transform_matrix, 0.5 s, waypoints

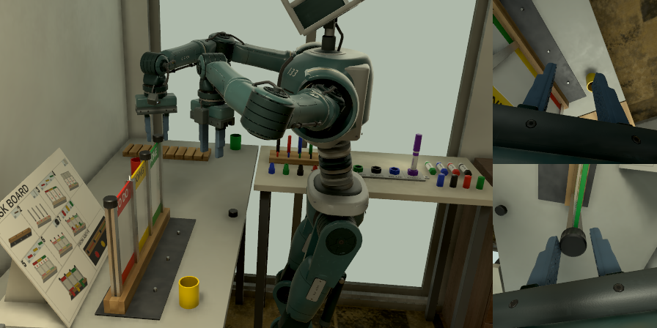R 497 64 282, 0 0 -100, 92 38 -1, 36. L 312 248 319, 0 0 -100, -77 63 0, 44. Base. Camera 136 1433 763, 7 -93 -37, -100 -9 3
right matrix: -0.384 0.923 -0.004 0.497 0.923 0.384 -0.003 0.064 -0.001 -0.005 -1.000 0.282; gripper: 0.036
left matrix: -0.633 -0.774 0.002 0.312 -0.774 0.633 0.001 0.248 -0.002 -0.001 -1.000 0.319; gripper: 0.044
base: 0.000 0.000 0.000

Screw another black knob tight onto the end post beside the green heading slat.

right matrix: -0.462 0.887 -0.005 0.497 0.887 0.462 -0.007 0.065 -0.004 -0.007 -1.000 0.282; gripper: 0.024
left matrix: -0.634 -0.774 0.002 0.312 -0.774 0.634 0.001 0.247 -0.002 -0.001 -1.000 0.319
